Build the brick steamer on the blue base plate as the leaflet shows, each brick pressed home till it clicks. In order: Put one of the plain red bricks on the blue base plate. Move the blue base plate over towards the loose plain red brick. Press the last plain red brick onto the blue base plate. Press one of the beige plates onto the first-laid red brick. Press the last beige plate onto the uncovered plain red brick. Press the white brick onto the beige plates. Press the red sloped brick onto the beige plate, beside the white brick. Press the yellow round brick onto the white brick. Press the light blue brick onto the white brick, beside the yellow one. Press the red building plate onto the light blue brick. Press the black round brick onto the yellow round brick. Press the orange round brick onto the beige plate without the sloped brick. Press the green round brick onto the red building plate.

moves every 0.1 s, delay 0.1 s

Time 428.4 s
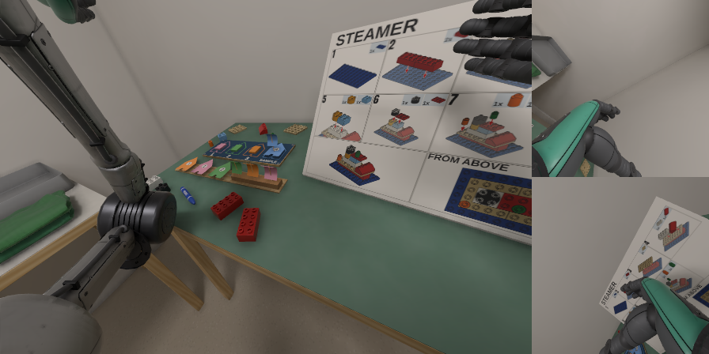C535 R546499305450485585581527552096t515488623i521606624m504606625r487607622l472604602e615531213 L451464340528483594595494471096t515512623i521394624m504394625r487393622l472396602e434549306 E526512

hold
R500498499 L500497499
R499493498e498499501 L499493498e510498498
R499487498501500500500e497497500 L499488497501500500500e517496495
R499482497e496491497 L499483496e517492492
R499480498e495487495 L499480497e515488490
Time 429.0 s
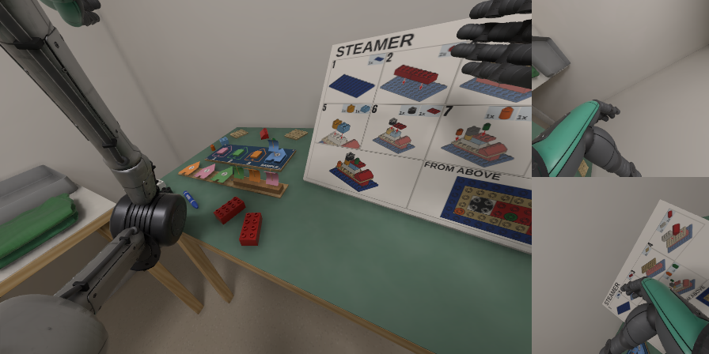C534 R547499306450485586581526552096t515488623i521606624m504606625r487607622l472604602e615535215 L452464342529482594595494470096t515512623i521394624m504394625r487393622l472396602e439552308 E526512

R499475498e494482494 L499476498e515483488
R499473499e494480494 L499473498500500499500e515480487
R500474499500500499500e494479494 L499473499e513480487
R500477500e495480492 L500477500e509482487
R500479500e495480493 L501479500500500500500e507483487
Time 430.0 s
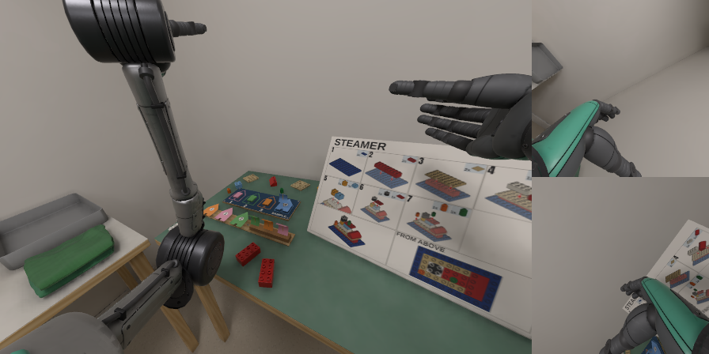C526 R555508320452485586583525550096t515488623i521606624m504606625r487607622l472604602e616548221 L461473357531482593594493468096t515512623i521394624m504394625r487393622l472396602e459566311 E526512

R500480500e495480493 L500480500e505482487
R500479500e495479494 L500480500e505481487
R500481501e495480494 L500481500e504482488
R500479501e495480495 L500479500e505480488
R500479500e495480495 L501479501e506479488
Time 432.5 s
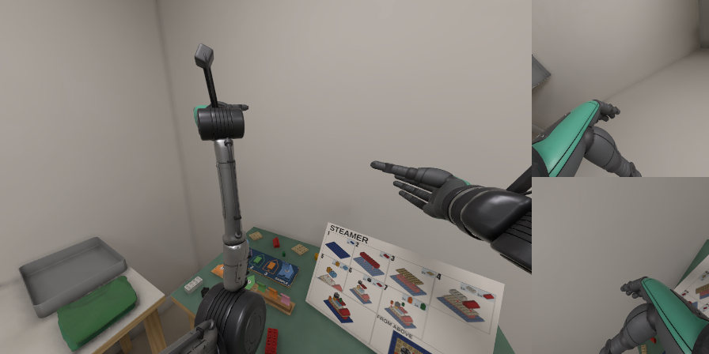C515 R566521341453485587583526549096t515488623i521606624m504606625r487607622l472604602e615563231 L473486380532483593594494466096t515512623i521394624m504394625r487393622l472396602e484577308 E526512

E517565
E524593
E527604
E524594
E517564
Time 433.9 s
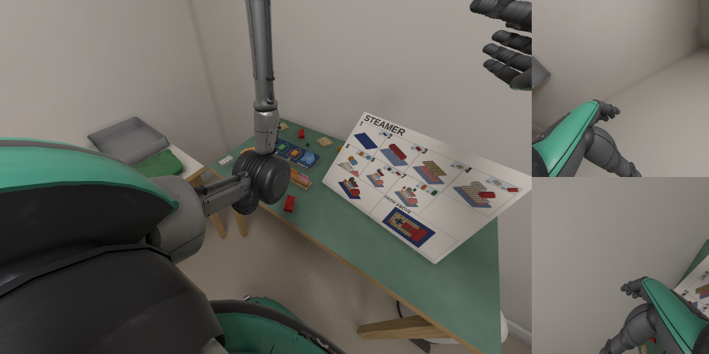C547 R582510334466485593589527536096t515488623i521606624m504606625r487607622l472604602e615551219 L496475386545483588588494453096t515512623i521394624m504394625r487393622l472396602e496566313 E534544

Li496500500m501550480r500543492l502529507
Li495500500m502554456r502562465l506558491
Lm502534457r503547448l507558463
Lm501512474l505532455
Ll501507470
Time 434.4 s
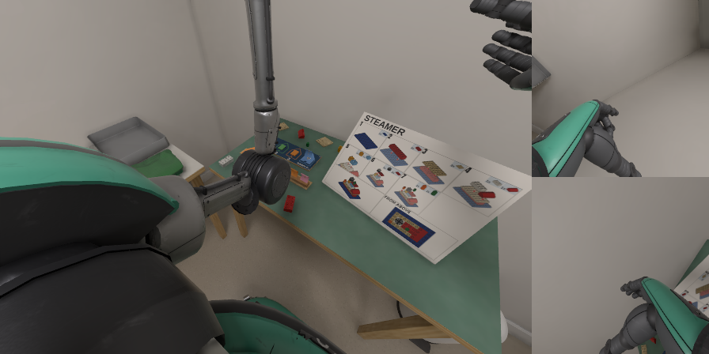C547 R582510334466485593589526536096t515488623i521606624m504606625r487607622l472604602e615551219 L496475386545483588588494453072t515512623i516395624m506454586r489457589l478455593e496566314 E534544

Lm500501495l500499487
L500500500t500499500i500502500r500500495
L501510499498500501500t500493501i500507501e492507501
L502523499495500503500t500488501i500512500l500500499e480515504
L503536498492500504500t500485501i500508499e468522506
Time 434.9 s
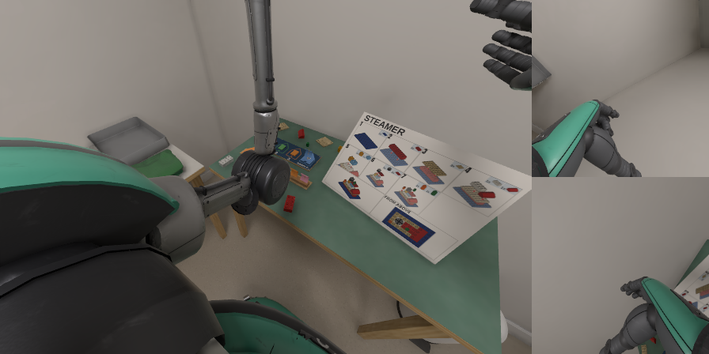C547 R582510334466485593589526536096t515488623i521606624m504606625r487607622l472604602e615551219 L496477386545484588588494453065t515510623i515402626m506456575r490460567l479461560e495567314 E534544

L503546497490500505500t500487500e459526506
L504551496490500506500t500487500i500506499e455526504
L504552495489501506500t500488500i500511500e458524499
L504553494489501506500t500495500i500507500e471523490
L504552494489502506500t500497500i500505500e482524482
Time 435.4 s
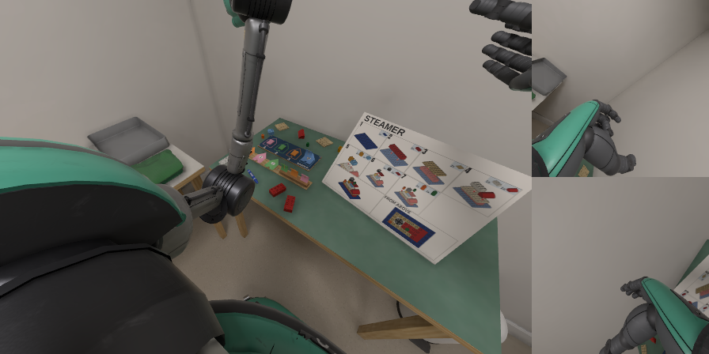C547 R582510334466485593589526536096t515488623i521606624m504606625r487607622l472604602e615552218 L498502384546503589589494454037t515489624i515416625m506456575r490460566l479461560e475580315 E534544

L504552494489502506500t500501500e486524478
L504552493490502506500t500489499i500512499m500500498r500499499l500499498e486523477
L504552493490503506500t500498500i500502500m500500499r500499500l500500499e485522476
L503552493490504506500t500492499i500508499e484520475
L503551492490504506500t500503500i500496500m500500501r500500501l500500501e483518474
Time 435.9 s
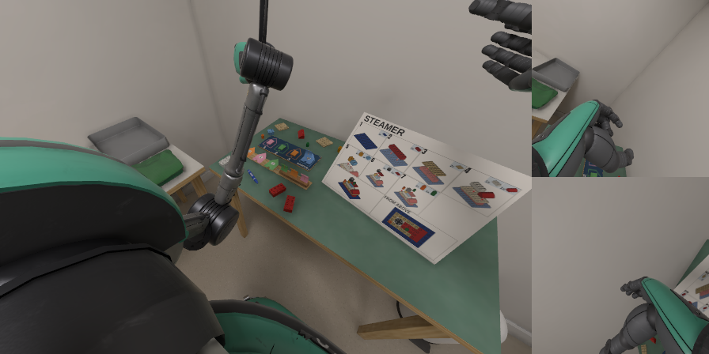C547 R582510334466485593589527536096t515488623i521606624m504606625r487607622l472604602e615552218 L501531381548525584588495452024t515481624i515426625m506456573r490460565l478461559e466593304 E534544

L503552492490504506500e482516473
L503552491491505506500i500495501e480515473
L502552491491505506500e479513473
L501552491491506506500e479510474
L501552490490507506500e478507474
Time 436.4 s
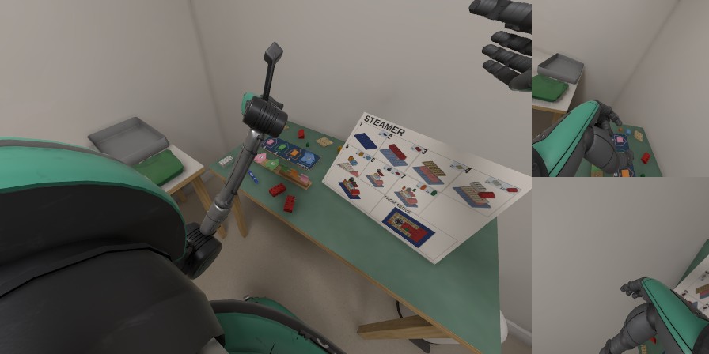C547 R582510334466485593589527536096t515488623i521606624m504606625r487607622l472604602e615552219 L502560376550544575584496446029t515483624i515422625m506456574r490460566l478461560e455602289 E534544

L501552490491507507500e477506475
L501552490491508507500
L500552489491509507500e482504474
L499551488492509508500
L499552488493510509500
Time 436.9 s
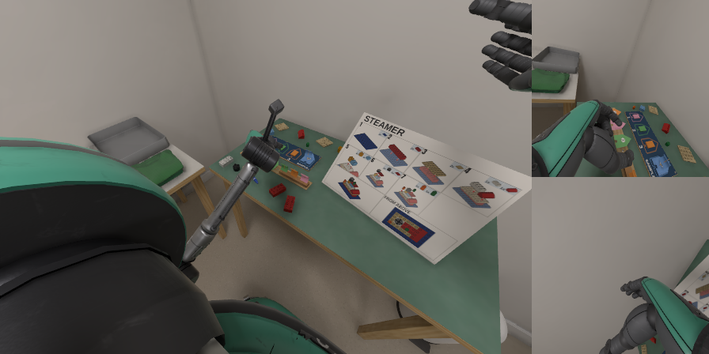C547 R582510334466485593589526536096t515488623i521606624m504606625r487607622l472604602e615552218 L503589370553561558576496435029t515484624i515422626m506456574r490460566l478461560e444605276 E534544

L499552488493511509500
L498551488493512509500e476495489
L498549487493512509500e477494493
L498543489494510508500e482494496
L498534491496508506500e487495497
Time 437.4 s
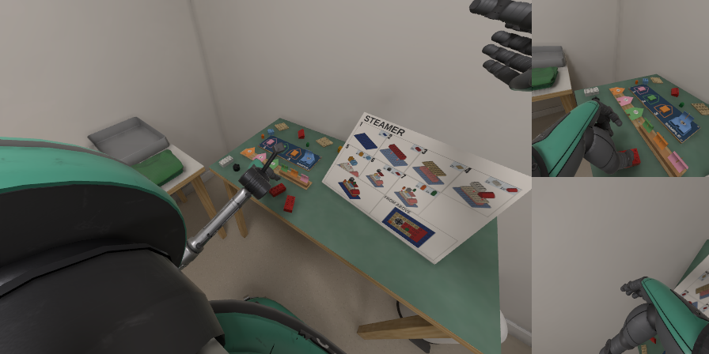C547 R582510334466485593589526536096t515488623i521606624m504606625r487607622l472604602e615552219 L502617363551576539561499421029t515484624i515422626m506456574r490460566l478461560e432603268 E534544

L499520495498505504500
hold
hold
L500499500
hold
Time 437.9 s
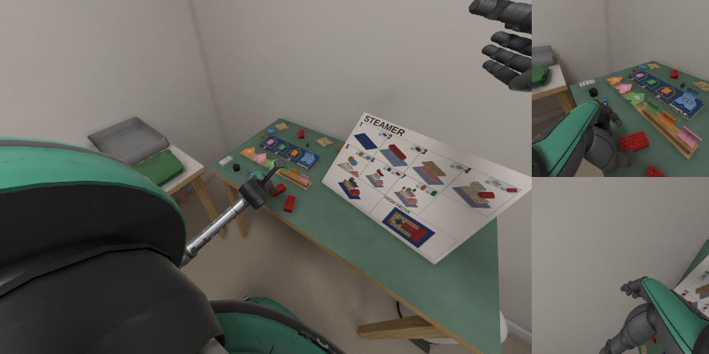C547 R582510334466485593589526536096t515488623i521606624m504606625r487607622l472604602e615552218 L502627361549581532555500416029t515484624i515422626m506456574r490460566l478461560e429602267 E534544

L506506504
L512514509
L513519510
L510519507
L505516503
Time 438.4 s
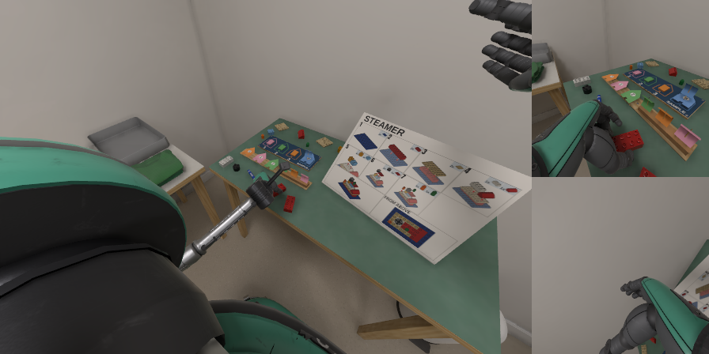C547 R582510334467485593589527536096t515488623i521606624m504606625r487607622l472604602e615552218 L506633364549581532555500416029t515484624i515422626m506456574r490460566l478461560e433603269 E534544

L501511501
L500507500
hold
hold
Lt500498501i500502500
Lt500495500i500505500
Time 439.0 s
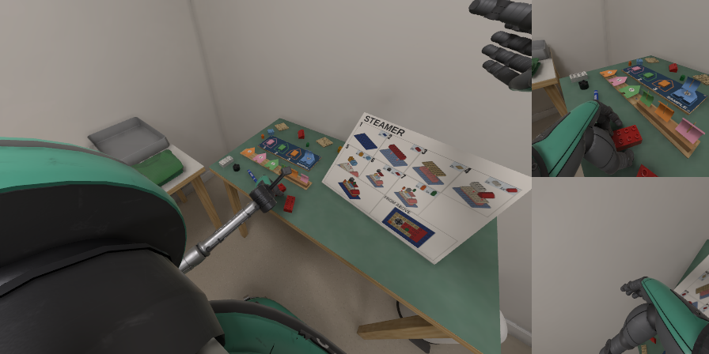C547 R582510334466485593589526536096t515488623i521606624m504606625r487607622l472604602e615552219 L507638364549581532555500416029t515484624i515422626m506456574r490460566l478461560e435603269 E534544

hold
Lt500495500i500505500
Lt500496500i500505500
Li500505500
Lt500496500i500505500
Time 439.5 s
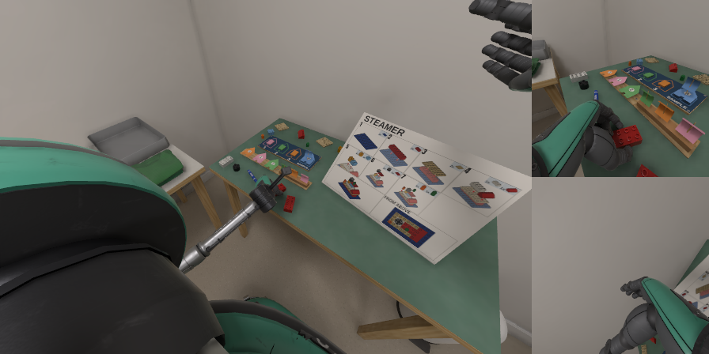C547 R582510334466485593589526536096t515488623i521606624m504606625r487607622l472604602e615552219 L507638364549581532555500416019t515477624i516429626m506456574r490460566l478461560e435603269 E534544

Li499506500
Lt499500500i500501500
Lt500493499i501508498m500500499r500500499l501500499
Lt501484496i502516495m500500497r500500497l501500497
Lt502477493i503522492
Lm500500497r500500497l501500497
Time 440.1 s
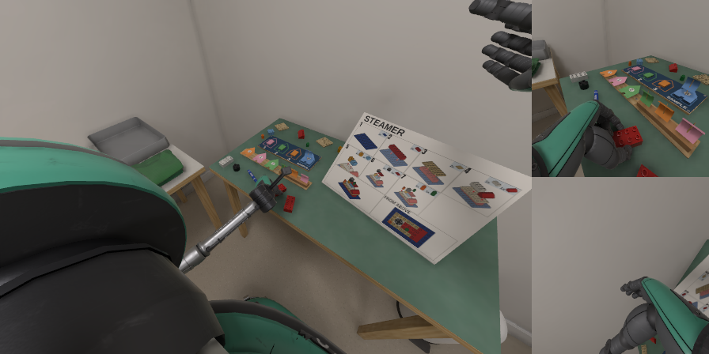C547 R582510334466485593589526536096t515488623i521606624m504606625r487607622l472604602e615552218 L507638364549581532555500416015t515475624i515433625m506456573r490460565l479461559e435603269 E534544

Lt502477493i503522493m500500497r500500497l501500498
Lm500500497l500500498
Lm500500497r500500497l500500498
hold
Li504523492m500500497r500500497l500499498
L500495500
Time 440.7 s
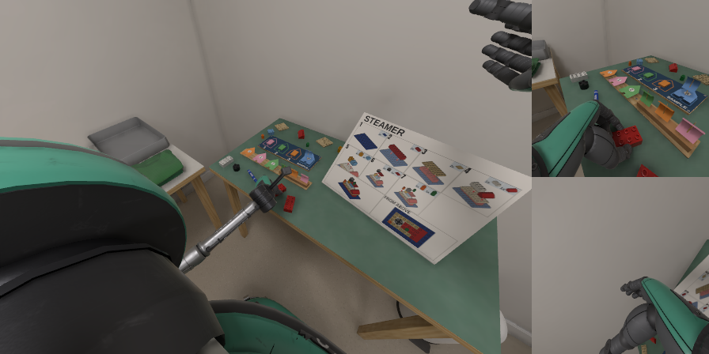C547 R582510334466485593589526536096t515488623i521606624m504606625r487607622l472604602e615552219 L507638364549581532555500416014t515474624i515434625m506456567r491460560l479461554e435603269 E534544

L499488500m500500497r499499498l500499498e496498504
L496477502e493497507
L493467504
L487460507500501500500m500499499r500499499l500499499
L482456510
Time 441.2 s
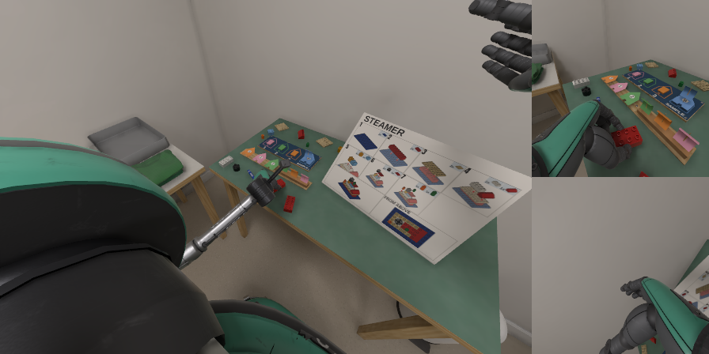C547 R582510334466485593589526536096t515488623i521606624m504606625r487607622l472604602e615552218 L506629365549581532555500417014t515474624i515434625m506456564r490459557l479459552e433603271 E534544

L478454511
L477454512r500499499e488493517
L477456513e489492519
L477458513e491492518
L479464510
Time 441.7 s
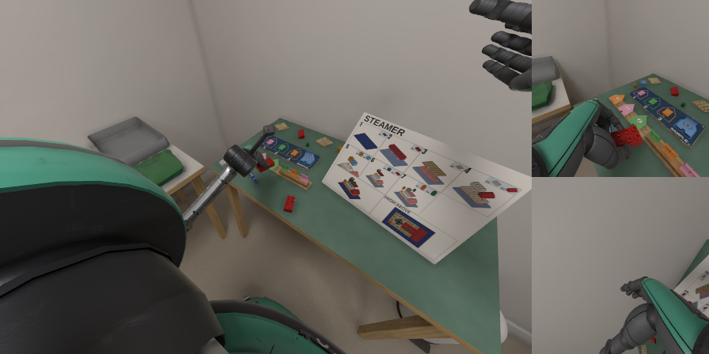C547 R582510334466485593589526536096t515488623i521606624m504606625r487607622l472604602e615552219 L494605371549581532554500416015t515474624i515434625m506455563r490458556l478458551e427599279 E534544

L484471508
L490483505
hold
L500499500
hold
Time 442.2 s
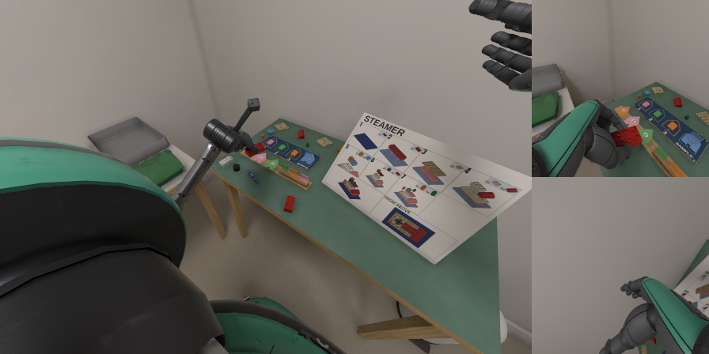C547 R582510334466485593589526536096t515488623i521606624m504606625r487607622l472604602e615552218 L487593375549581532554500416014t515474624i515434625m506455563r490458556l478458551e425597284 E534544

hold
B501504495
B504513484
B508524470
B512535458
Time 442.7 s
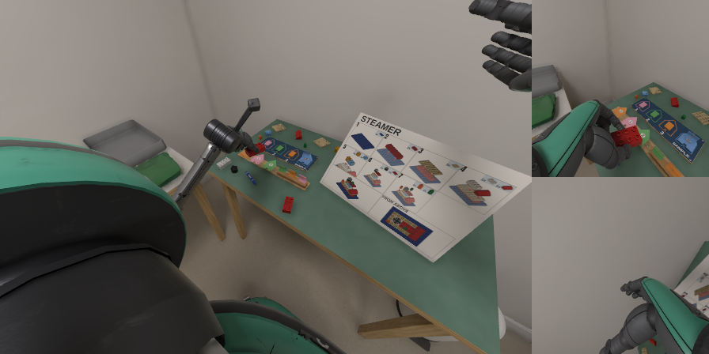C547 R582510334467484593589527536096t515488623i521606624m504606625r487607622l472604602e615552220 L487592375549581532554500416014t515474624i515434625m506455563r490458556l478458551e425597284 E534544

R496501506499500500500 B516544447
B519551438
B521556431
R501500501 Lt501477493r500499500 B522560426
B523561424
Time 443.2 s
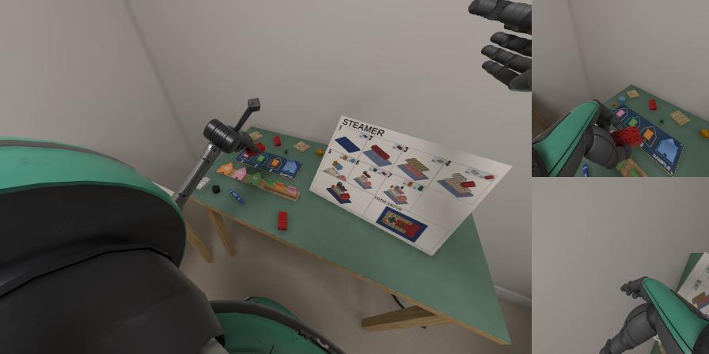C547 R582510334467485593589527536096t515488623i521606624m504606625r487607622l472604602e617552220 L487593375549581532554500416014t515474624i515434625m506455563r490458556l478458551e426597280 E534544

B524561424
B523559427
B521555432
B518548440
B514540450
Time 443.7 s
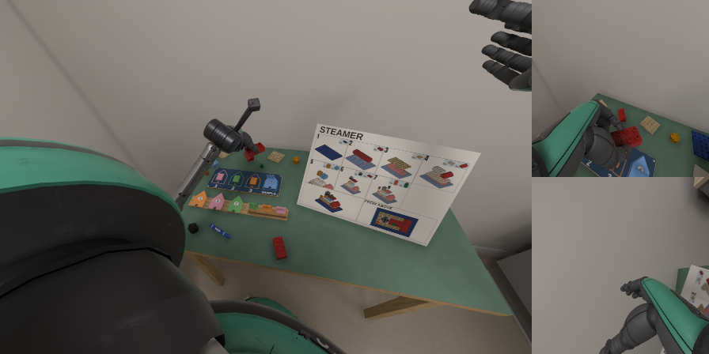C547 R582510334466486593589527536096t515488623i521606624m504606625r487607622l472604602e617551218 L487593374550581532554499416014t514474624i515434625m506455563r490457556l478458551e427597280 E534544

B510531461
B507521473
B504511487
hold
hold
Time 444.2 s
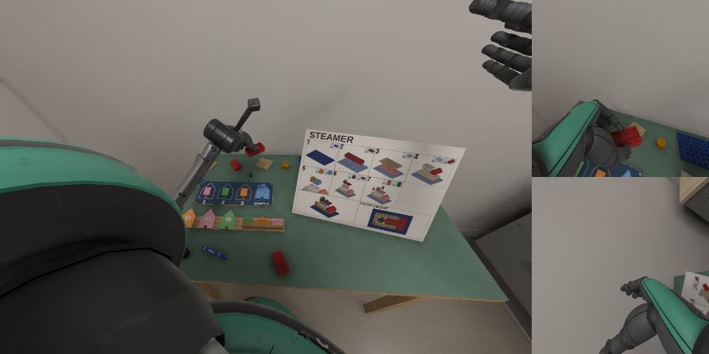C547 R582510334467486593589527536096t515488623i521606624m504606625r487607622l472604602e615551218 L487593374550581532554499416014t514474624i515434625m506455563r490457556l478458551e426597283 E534544

hold
hold
hold
hold
hold
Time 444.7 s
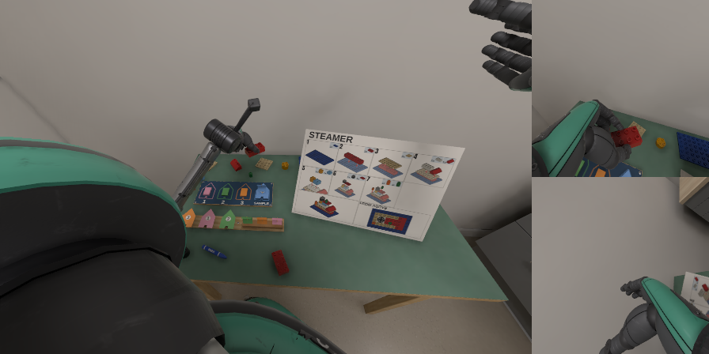C547 R582510334467485593589527536096t515488623i521606624m504606625r487607622l472604602e615551218 L487593375549581532554500416014t514474624i515434625m506455563r490457556l478458551e426597284 E534544

hold
hold
L510503508501503501500
L522508517501506501500
L533513525500509502500
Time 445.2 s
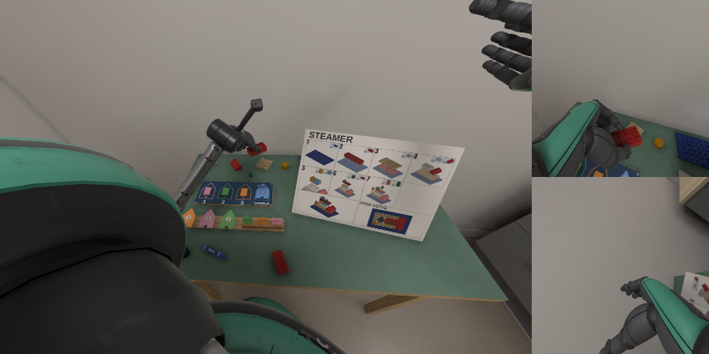C547 R582510334467485593589527536096t515488623i521606624m504606625r487607622l472604602e615551219 L490594377550581531552501415014t514474624i515434625m506455563r490457556l478458551e426597285 E534544

L540515529499512502500
L543517531498514501500
L544518531496515500500
L544519531494515499500
L545521530493516499500
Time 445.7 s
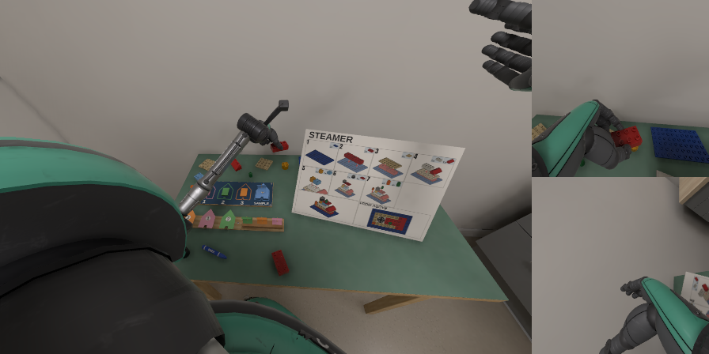C547 R582510334467485593589527536096t515488623i521606624m504606625r487607622l472604602e615551219 L512603392553583514530497405014t514474624i515434625m506455563r490457556l478458551e438594300 E534544

L545524526495516499500
L545527522498515499500
L544531516503514498500
L542534511506514497500
L535535507507511497500
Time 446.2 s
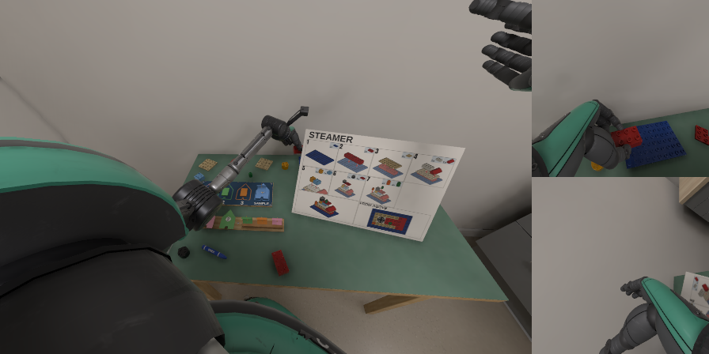C547 R582510334467485593589527536096t515488623i521606624m504606625r487607622l472604602e615551219 L536617402556583495502493400014t514474624i515434625m506455563r490457556l478458551e456587312 E534544

L525533504506507497500
L514528501504504498500
L505521500
L501511500
hold
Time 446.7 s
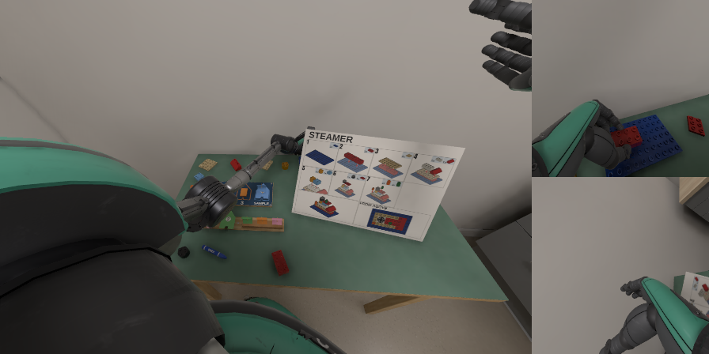C547 R582510334467485593589527536096t515488623i521606624m504606625r487607622l472604602e615551219 L546632404558581495492500400014t514474624i515434625m506455563r490457556l478458551e466585313 E534544

L500500500
Lt503477493
hold
L501502500500499500500
L502503500500498499500
L502504500
L501504500500499500500
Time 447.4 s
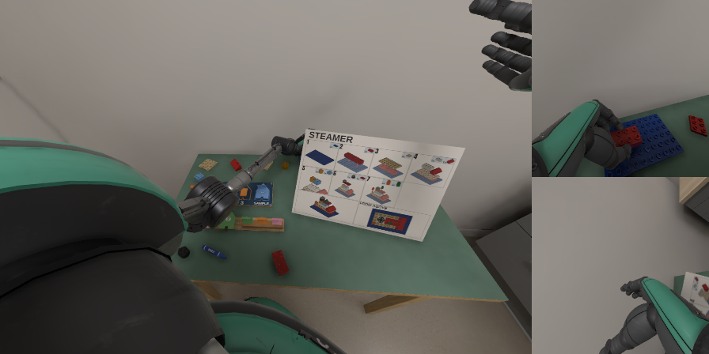C547 R582510334467485593589527536096t515488623i521606624m504606625r487607622l472604602e615551219 L546633404559581496494500400014t515474624i515434625m506455563r490457556l478458551e467585313 E534544

L501504500
L500504500
L500503500
L500501501
L499501500
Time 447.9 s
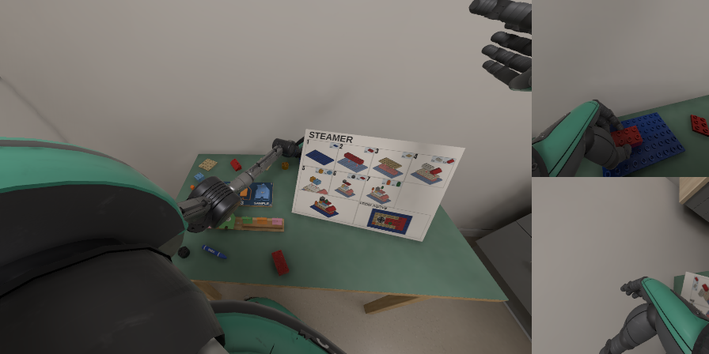C547 R582510334467485593589527536096t515488623i521606624m504606625r487607622l472604602e615551219 L547635404559581497495500400014t515474624i515434625m506455563r490457556l478458551e468585313 E534544

L498501499
L499501498
hold
L502500499
L502501500
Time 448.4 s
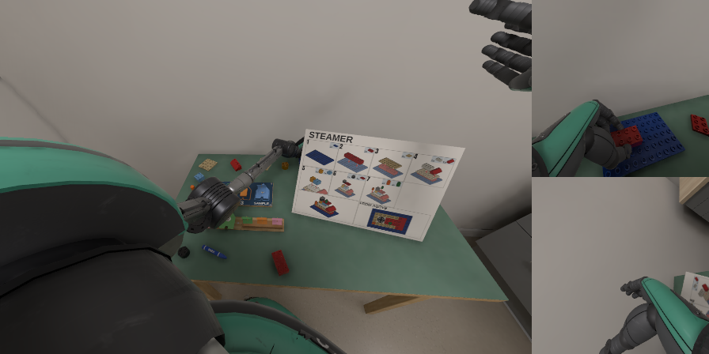C547 R582510334467485593589527536096t515488623i521606624m504606625r487607622l472604602e615551219 L546635404559581497495500400014t515474624i515434625m506455563r490457556l478458551e467586312 E534544

hold
L500502501
L499501501
L499500500t501482495i502517495
Lt500494499i501506499
Lt500501500i500499500
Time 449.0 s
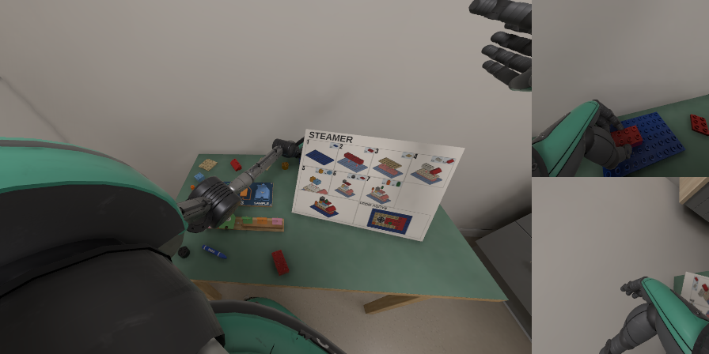C547 R582510334467485593589527536096t515488623i521606624m504606625r487607622l472604602e615551219 L547635404559581497494500400015t515474624i515434625m506455563r490457556l478458551e468586313 E534544

Lt500501500
L500500500t500502500i500498500
Lt500502500i500498500
Lt500505500i500495500m500500502r500501501l500501501
Lt500505500i500494500m500501506r500500503
Lm500500506r500501504l501502505
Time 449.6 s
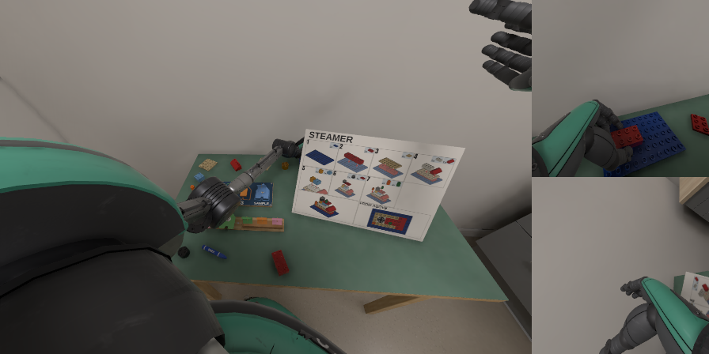C547 R582510334467485593589527536096t515488623i521606624m504606625r487607622l472604602e615551219 L547635404559581497495500400022t515479624i515428626m506455564r490458557l478459551e468586312 E534544

Li500498500m500500506r500503505l501501504
L500498500m500500505r500502506l501502504
L500494500m500501504l500500504
L499490501t500496500i500503500m500500503r500500504l500500504
L500488503t500494500i500506500
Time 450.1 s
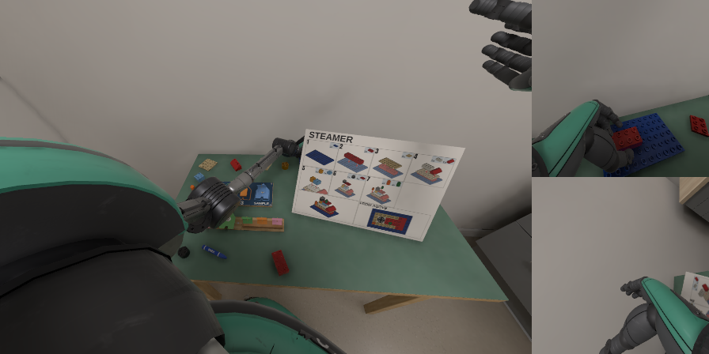C547 R582510334467485593589527536096t515488623i521606624m504606625r487607622l472604602e615551219 L547634404559581497495500400026t515482624i515425626m506457573r490460564l479461558e467586312 E534544

L500489506m500500501
L500494511t500495500i500505500
L500499514t500495499i501506499m500500499r500500499l500500499
L501502510t500499500i500502500m499500500r499500500l501500500
L500503504m500500501
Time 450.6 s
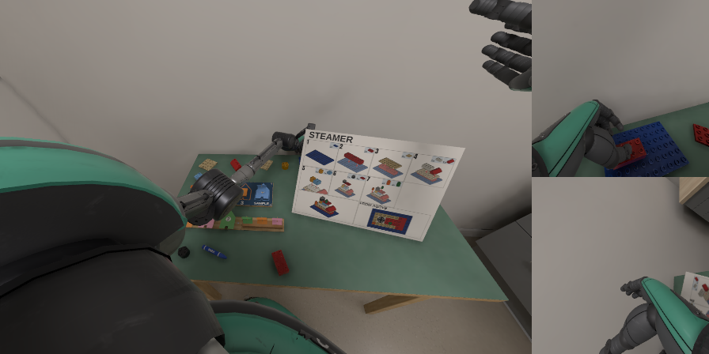C547 R582510334467485593589527536096t515488623i521606624m504606625r487607622l472604602e615551219 L547630409559581497494500400013t516474624i516433625m506456574r490460566l479461559e469582315 E534544

L500505500t499501500m500500501
L500505499
L499506500
L499506500
L499508500
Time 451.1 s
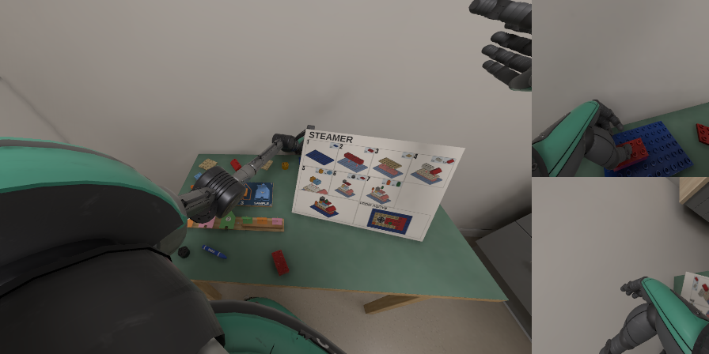C547 R582510334467485593589527536096t515488623i521606624m504606625r487607622l472604602e615551219 L547633410559581497495500400015t516475624i515432626m506457575r490460566l479461560e471581316 E534544

L499511499
L499513499
L499515499t496500501
L498516499t493501501
L498517498t491502501
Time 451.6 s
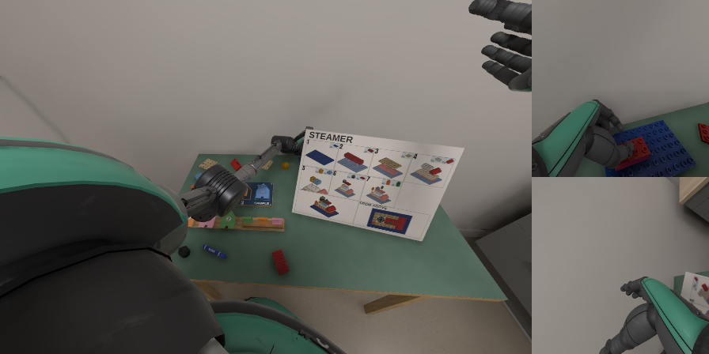C547 R582510334467485593589527536096t515488623i521606624m504606625r487607622l472604602e615552219 L546634411560580497495500400012t522472624i515433626m506457575r490460566l479461560e472580317 E534544

Lt488504501
L499513498t487506501
L502500498t485507501
L503487498t484508501
L502487498t485508501
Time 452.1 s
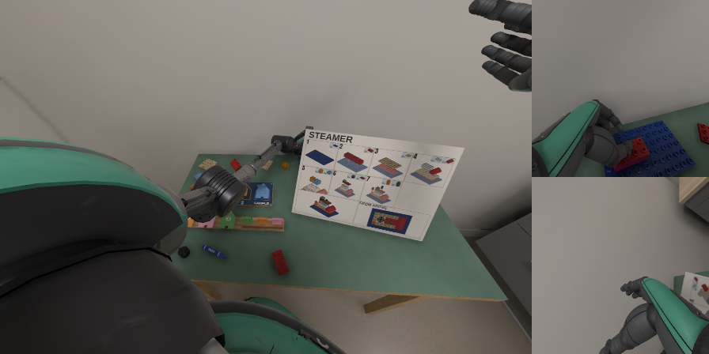C547 R582510334467485593589527536096t515488623i521606624m504606625r487607622l472604602e615551219 L546633410559580497495500400012t516472624i515433626m506457575r490460566l479461560e471580317 E534544

L501492499t496503500
Lt505499500
Lt508497500
L500500499
L503499496500502503500
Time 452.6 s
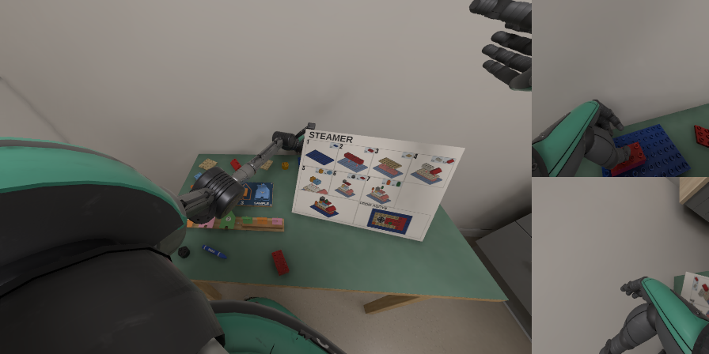C547 R582510334467485593589527536096t515488623i521606624m504606625r487607622l472604602e615551219 L547630409559581497495500400016t513475625i515433626m506457575r490460566l479461560e470581316 E534544

L505498494501504506500t502499500
L504500495
L501504498500502501500
L500507499
L500506499
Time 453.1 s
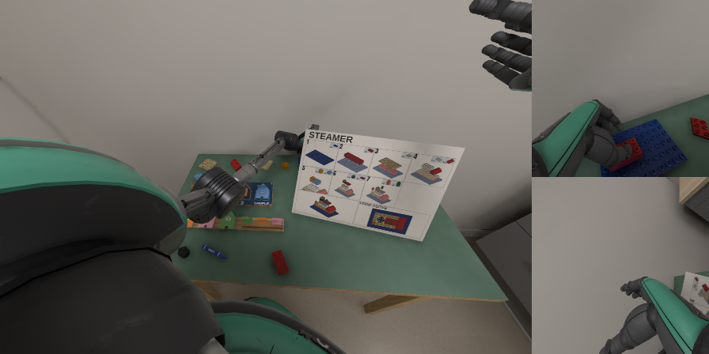C547 R582510334467485593589527536096t515488623i521606624m504606625r487607622l472604602e615551219 L548631408554584495490500400015t515474625i515433626m506457575r490460566l479461560e471581316 E534544

L500508498
L499510498t499501500
L500512497t497501500
L500515497
L499517497t494504500
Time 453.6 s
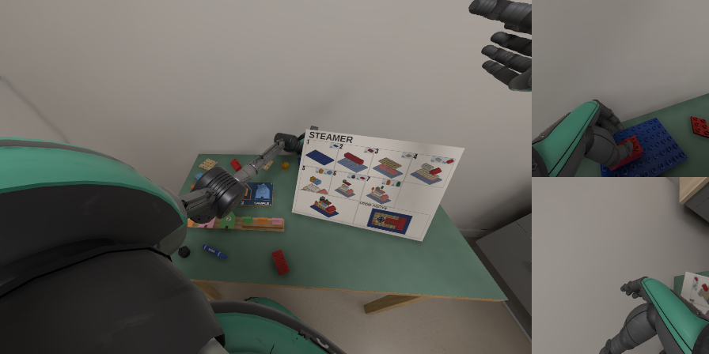C547 R582510334467485593589527536096t515488623i521606624m504606625r487607622l472604602e615552219 L548633408555583495490501401012t520471624i515433626m506457575r490460566l479461560e472581317 E534544

L499517497t492503500
L500515497t490507501
L500510498t489507501
L501496500t488508502e496500502
L502482502t487509502e493499503
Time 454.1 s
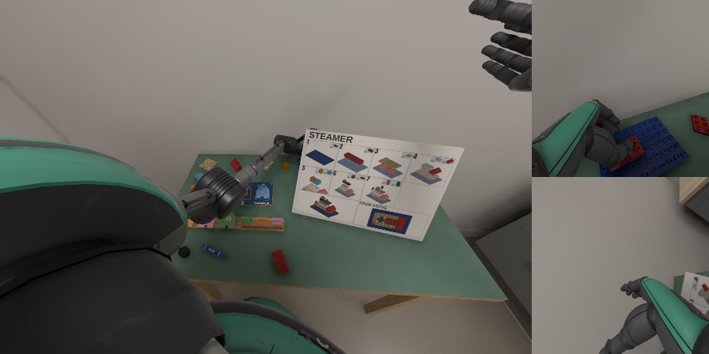C547 R582510334467485593589527536096t515488623i521606624m504606625r487607622l472604602e615552219 L548634407555583495490500401010t519470623i515433626m506457575r490460566l479461560e472581316 E534544

L501482503t490507501
L500490501t501500500
Lt506497500
Lt507496500
L500500499500499500500t504499500i500498500
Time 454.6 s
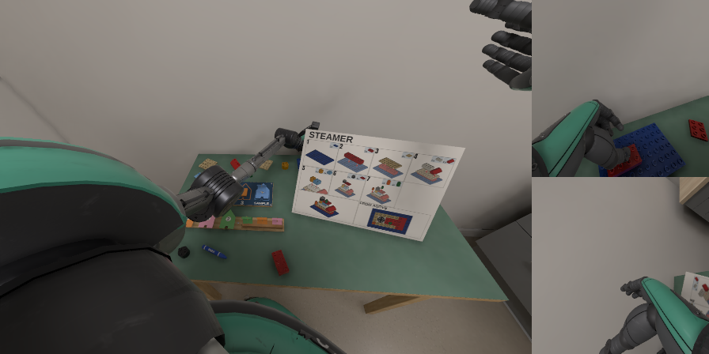C547 R582510334467485593589527536096t515488623i521606624m504606625r487607622l472604602e615551219 L548629407554584495490500400017t512476625i515433626m506457575r490460566l479461560e470581317 E534544

L499502494500498497500t502506500i500492500
L499504488499497494500t501509500i500490500
L498506485499496492500
L498506486500495492500
L499507490500497495500
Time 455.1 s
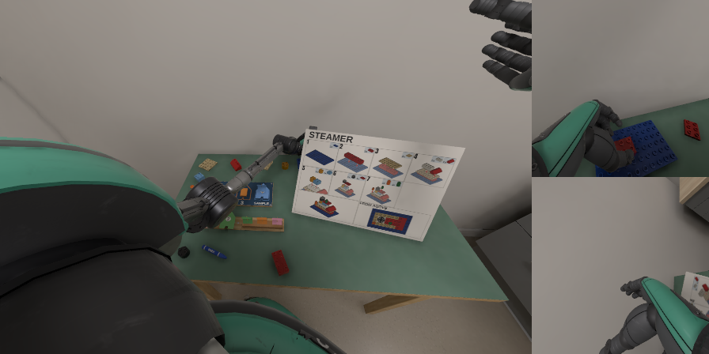C547 R582510334467485593589527536096t515488623i521606624m504606625r487607622l472604602e615551219 L548630403562579497495500400029t515483625i515423626m506456575r490460566l479461560e466586312 E534544

L501507496
L501508500
L500509500
L500507500
L500506500
